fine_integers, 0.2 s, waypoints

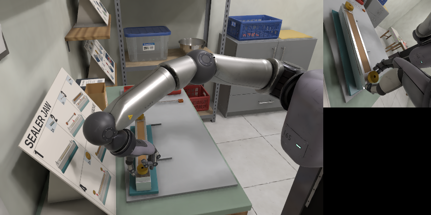R 509 -46 89, 0 1 -100, -89 -45 -1, 37, tips 13 14 104, 20 64 105, 5 64 105, -9 34 55. Base. Camera 525 413 544, -13 -85 -51, -99 16 -1
50939,-4605,8948,-26631,16463,19,3724,1306,1437,10439,2015,6448,10540,505,6393,10532,-850,3379,5548,0,0,0

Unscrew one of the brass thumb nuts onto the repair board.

50928,-4677,9013,-19720,24329,-20,3761,1314,1444,10441,2014,6454,10537,490,6396,10526,-853,3395,5484,6,-14,-4
